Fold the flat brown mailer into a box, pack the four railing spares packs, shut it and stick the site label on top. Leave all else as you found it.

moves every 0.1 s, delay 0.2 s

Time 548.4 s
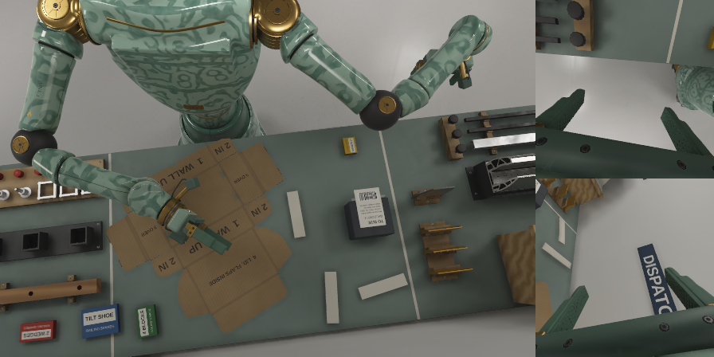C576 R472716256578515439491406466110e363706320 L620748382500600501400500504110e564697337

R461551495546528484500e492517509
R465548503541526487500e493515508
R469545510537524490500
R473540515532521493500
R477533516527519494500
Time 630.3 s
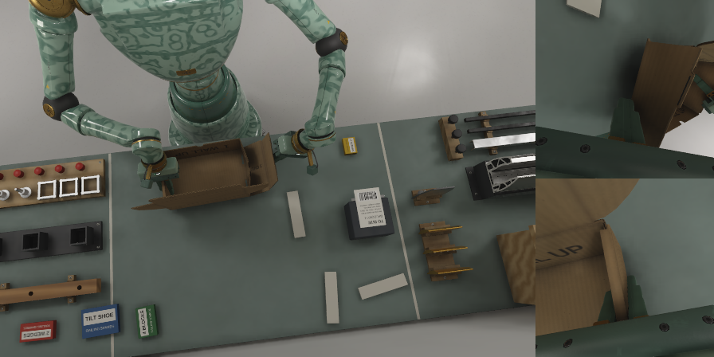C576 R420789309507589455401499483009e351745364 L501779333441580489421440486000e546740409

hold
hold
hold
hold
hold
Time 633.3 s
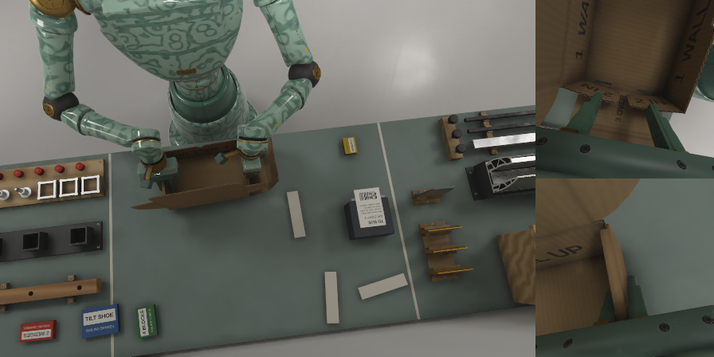C576 R420789309507589455401500483009e351745364 L481774328487599497482500598058e525743386

hold
hold
R500514498499500499510
hold
hold
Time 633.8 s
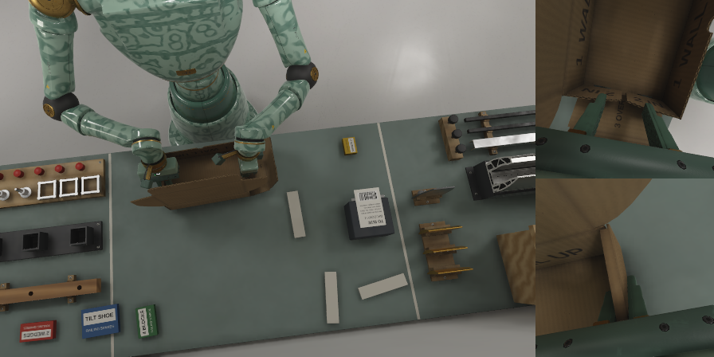C576 R420789309507589455401500483009e351745364 L480774327486599497483500599053e525744386

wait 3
R498514497
R498514497497500500500
hold
hold
L504498502
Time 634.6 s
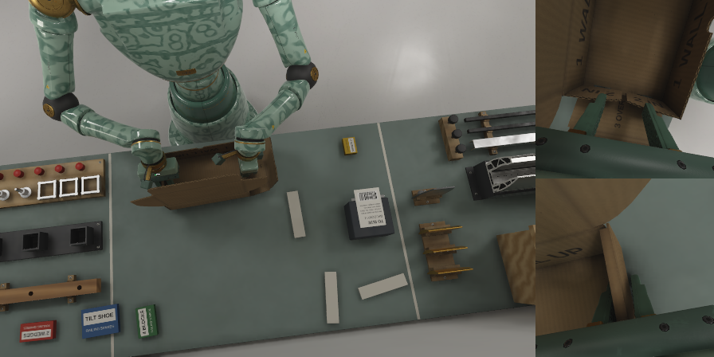C576 R420789310508589456402500483019e351745364 L480774327486599497483500599053e525744386

L508487505502497500477
R499514497 L507474507505487504500
L504466508509477508460
L505466508511473510479e526476497
L509469507511471511492e525480503
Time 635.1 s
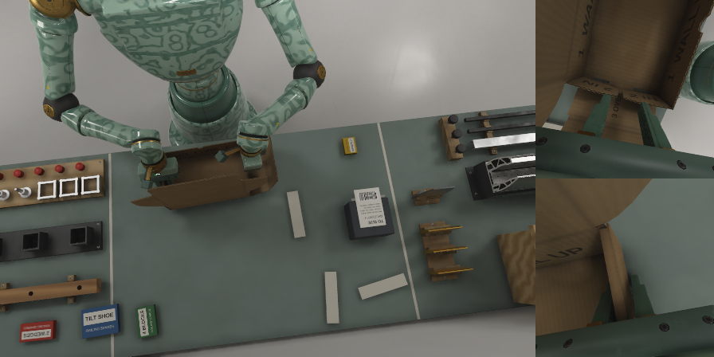C576 R421789310508589456402500483019e351745364 L482766330482598500470495595017e534736384

L516479506511471511500e525486512
L524489504511471511495e524492520
L530497502511472511500e521496525
L533500501511472510500e520497527
L532502501511472510500
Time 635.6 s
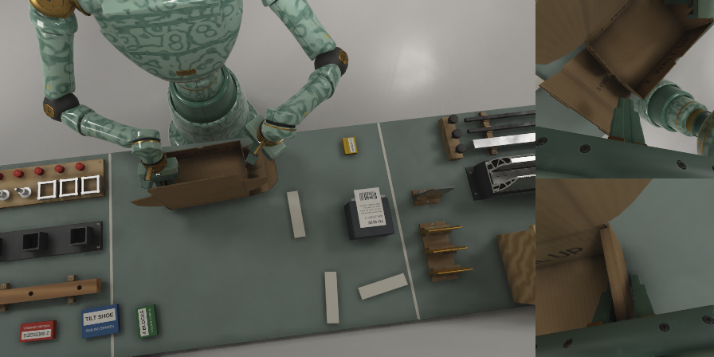C576 R421789310508589456402500483019e351745364 L491754334462592504429468563000e547729392

L529505500510472510500
L522516497510473510500
L515530495510474509500
L505540493509476508500e489523518
L496544491507479507500e482527514
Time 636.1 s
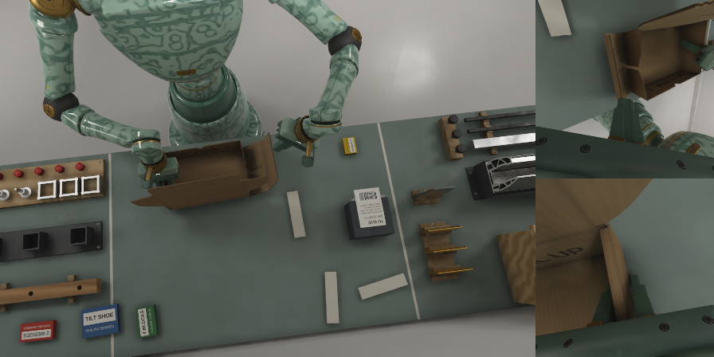C576 R421789310508589456402500482019e351745364 L506759334444583496417445511000e553731406

L488540492504488504500e480523506
L483530494502496501500
L487516496
hold
hold
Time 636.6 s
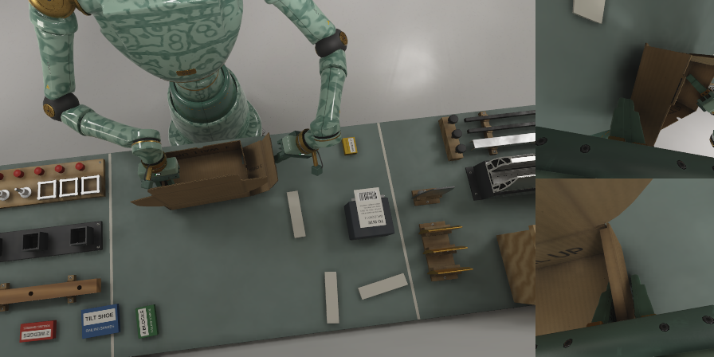C576 R421789310508589456402500482019e351745364 L502778332439579489423438485000e545741409

hold
R499508497 L500501498
R498503497
R499502497
hold
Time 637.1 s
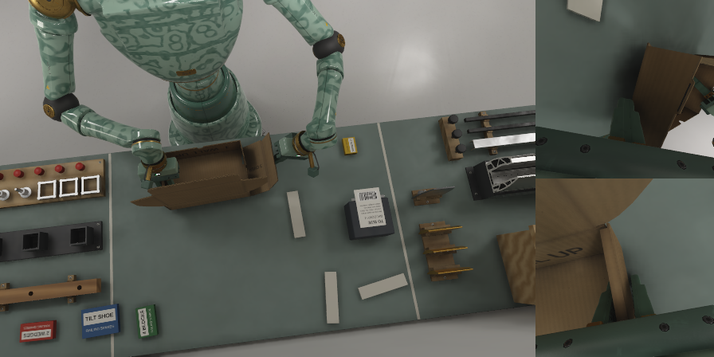C576 R420789310508589456402500482019e351745364 L502779331440579489422439486000e545741409

hold
hold
L492497497
L485493495
L483490496499500501500
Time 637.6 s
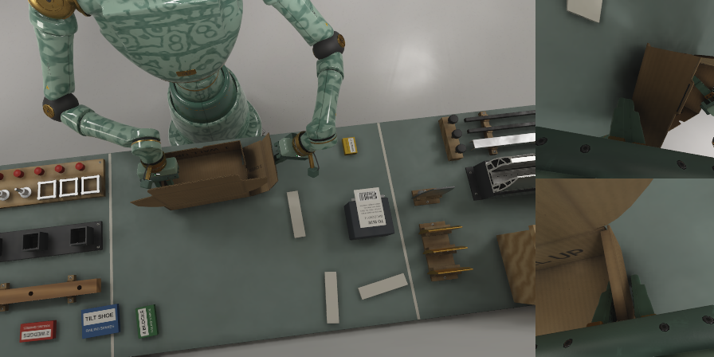C576 R420789309508589454402500483019e351745364 L500778331440579489422439486000e544741408

L483489497499500502500
L483491497500500503500
R500504500 L482492496500500503500
L480494496500500502500
L480496496500500502500e489506494
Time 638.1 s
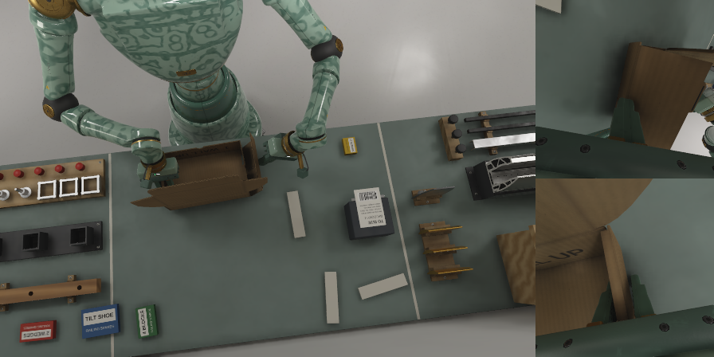C576 R420789309508589454402499483019e351745364 L491773329437577488425436486000e543742405

L480497496499500502500e488508494
L481498496499500502500
L484498497500500503500
L488497497500500503528
L490497498500500503500
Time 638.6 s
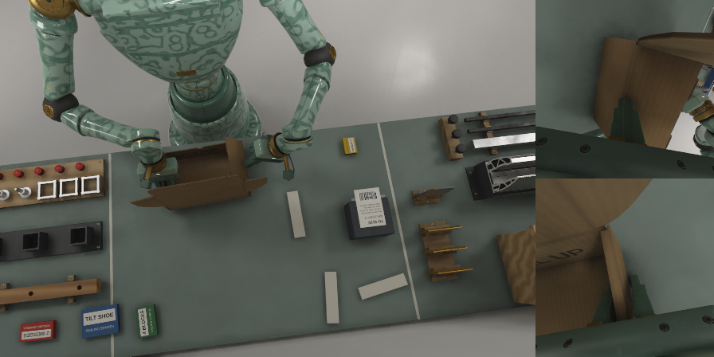C576 R420789309508589454402500483019e351745364 L481771327434574488427433487000e538745402

L490500498499500501540
L492504496497497492529
L494508495496494483513
L496509494495493479500e492502493
L497509493495494478500e489501489
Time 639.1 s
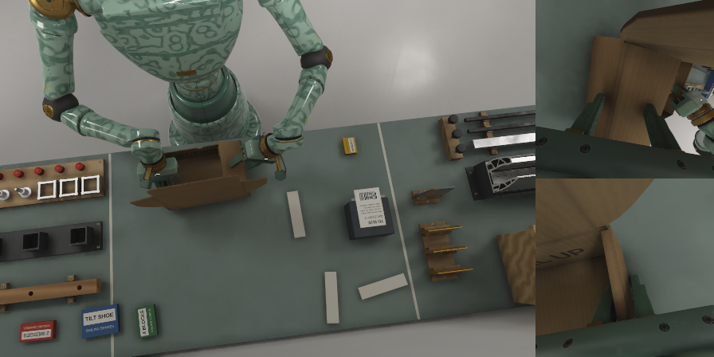C576 R420789309508589454402500483019e351745364 L476772325442580482421440486065e535745400

L498508493497496478500e489499484
L499508493498497478496
L500511492498497477500
L501513492497498479492
L504515492495499482500
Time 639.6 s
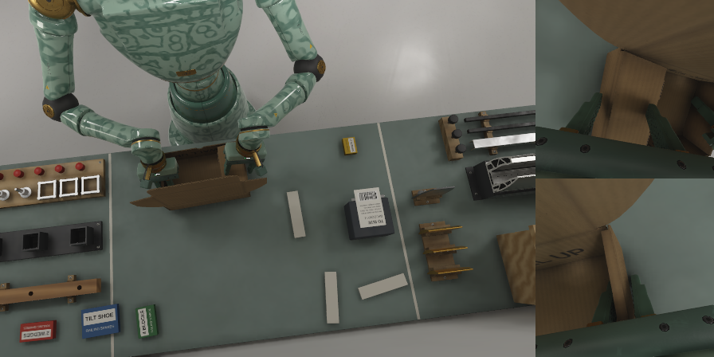C576 R420789309508589454402500483019e351745364 L475776322482595473404477483061e528745391

L506517492493499486490
L509517493492499490500
L510516495493500492481
L508509497496500496500
L503505499498500499496
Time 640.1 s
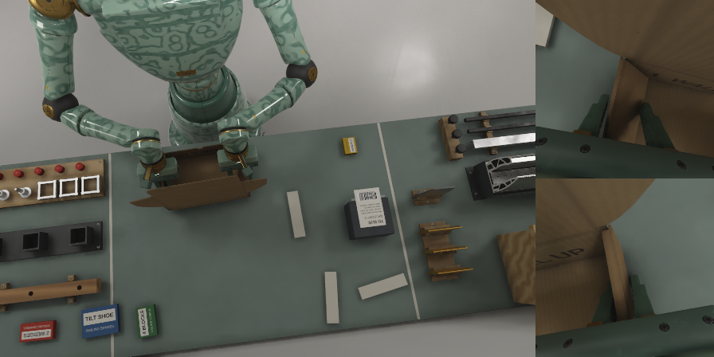C576 R420789309508589454402500483019e351745364 L479784318506592461402499482029e525747391

L506506501496500499496
L508509502494500499500
L508512502496499499500
L505512501
L503509501500500499500
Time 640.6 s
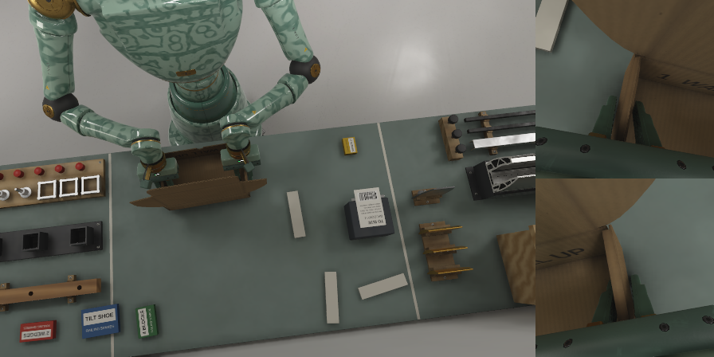C576 R420789309508589454402500483019e351745364 L481787318507588453402499482025e528747395

L503508501500500499475
hold
hold
hold
hold
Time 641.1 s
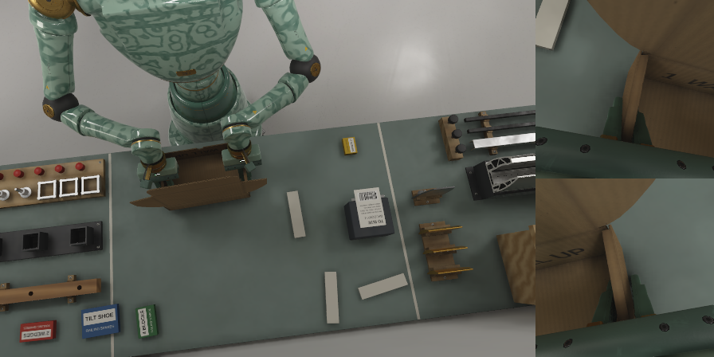C576 R420789309508589454402500483019e351745364 L481788318508588454402500482009e528748395

hold
L501507500500500500508
L501508500
L501510499
L502512499
L502514499499500500508
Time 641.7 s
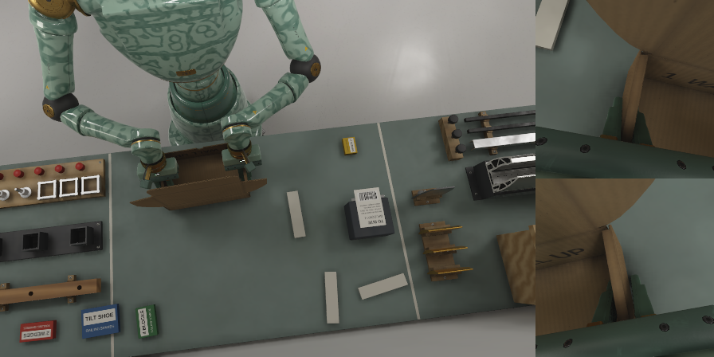C576 R420789309508589454402500483019e351745364 L481788318508589454402500482010e528748395

L502515498
L502514498
L502513498498500499510
L502513498499500499509
hold
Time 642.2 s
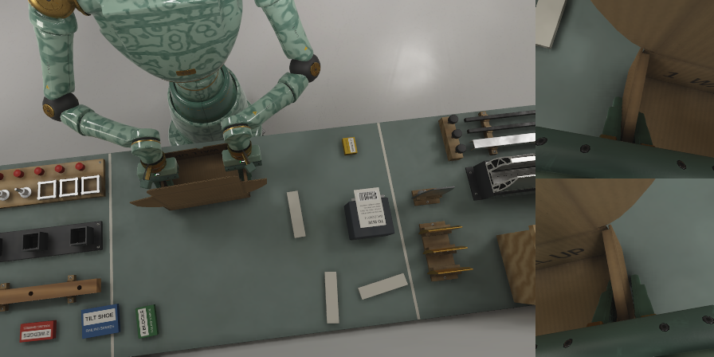C576 R420789309508589454401499483019e351745364 L481789319508589455402500482020e527748395

hold
L502512497
hold
hold
hold
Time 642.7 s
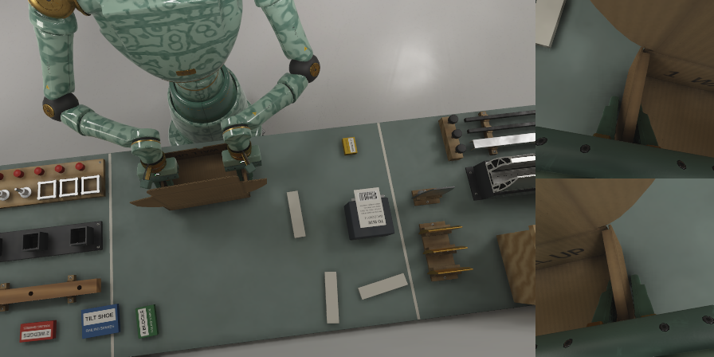C576 R420789309507589454401499483019e351745364 L481789319508589456402500482019e527748395

R500488503501500500507e496496497 L502493499498500500507
R498471508504500500500e496493493 L501475503500500500500
R497462513507499500500e499491491 L498461512504500501500
R495462519510499501500e502490488 L496459522510500502500
R495464520512500502500 L496461524512500502500e497493486
